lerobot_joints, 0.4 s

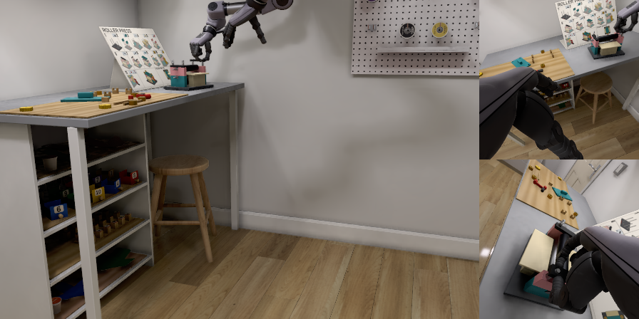R joints -2 22 87 56 -63 -63, 424 -327 914, 5 2 -100, 62 79 5, 4, tips 16 31 108, 22 56 110, 5 45 62, -12 43 56, -28 40 50. L joints -55 14 135 38 -46 -8, 160 199 1003, -11 -40 -91, -98 21 3, 96, tips 15 12 123, 26 -105 124, 5 -106 125, -16 -106 122, -40 -102 103. Torso joints 767. Base. Camera -16 1790 998, 12 -96 -24, -99 -12 -1
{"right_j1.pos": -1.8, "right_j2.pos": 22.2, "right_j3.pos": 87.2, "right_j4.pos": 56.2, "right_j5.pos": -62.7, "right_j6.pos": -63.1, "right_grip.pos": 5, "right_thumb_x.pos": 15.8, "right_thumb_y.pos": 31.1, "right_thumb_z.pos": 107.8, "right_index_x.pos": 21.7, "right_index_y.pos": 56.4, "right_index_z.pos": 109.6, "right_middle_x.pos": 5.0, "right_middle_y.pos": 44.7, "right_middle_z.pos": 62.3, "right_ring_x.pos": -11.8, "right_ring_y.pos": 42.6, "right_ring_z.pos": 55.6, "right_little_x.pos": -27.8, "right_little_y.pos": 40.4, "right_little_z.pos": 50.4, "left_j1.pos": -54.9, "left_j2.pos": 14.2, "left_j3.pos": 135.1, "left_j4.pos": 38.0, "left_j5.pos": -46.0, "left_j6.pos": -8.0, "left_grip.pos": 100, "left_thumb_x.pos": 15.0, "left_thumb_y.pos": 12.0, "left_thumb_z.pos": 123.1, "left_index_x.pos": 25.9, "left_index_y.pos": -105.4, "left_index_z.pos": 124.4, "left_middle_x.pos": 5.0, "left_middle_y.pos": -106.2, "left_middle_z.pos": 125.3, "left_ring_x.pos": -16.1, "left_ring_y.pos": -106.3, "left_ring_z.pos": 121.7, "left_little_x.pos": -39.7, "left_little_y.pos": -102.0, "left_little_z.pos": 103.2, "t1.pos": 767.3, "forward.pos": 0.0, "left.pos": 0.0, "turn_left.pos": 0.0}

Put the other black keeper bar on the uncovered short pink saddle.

{"right_j1.pos": -1.5, "right_j2.pos": 21.8, "right_j3.pos": 85.9, "right_j4.pos": 56.2, "right_j5.pos": -62.2, "right_j6.pos": -64.1, "right_grip.pos": 0, "right_thumb_x.pos": 18.0, "right_thumb_y.pos": 41.3, "right_thumb_z.pos": 103.8, "right_index_x.pos": 20.7, "right_index_y.pos": 46.6, "right_index_z.pos": 104.1, "right_middle_x.pos": 5.0, "right_middle_y.pos": 44.8, "right_middle_z.pos": 62.2, "right_ring_x.pos": -11.6, "right_ring_y.pos": 42.6, "right_ring_z.pos": 55.5, "right_little_x.pos": -27.6, "right_little_y.pos": 40.4, "right_little_z.pos": 50.3, "left_j1.pos": -55.0, "left_j2.pos": 14.2, "left_j3.pos": 135.1, "left_j4.pos": 38.0, "left_j5.pos": -46.0, "left_j6.pos": -8.0, "left_grip.pos": 100, "left_thumb_x.pos": 15.0, "left_thumb_y.pos": 11.9, "left_thumb_z.pos": 123.1, "left_index_x.pos": 25.9, "left_index_y.pos": -105.4, "left_index_z.pos": 124.4, "left_middle_x.pos": 5.0, "left_middle_y.pos": -106.2, "left_middle_z.pos": 125.3, "left_ring_x.pos": -16.1, "left_ring_y.pos": -106.3, "left_ring_z.pos": 121.7, "left_little_x.pos": -39.7, "left_little_y.pos": -102.0, "left_little_z.pos": 103.2, "t1.pos": 767.3, "forward.pos": 0.2, "left.pos": 0.2, "turn_left.pos": 0.0}
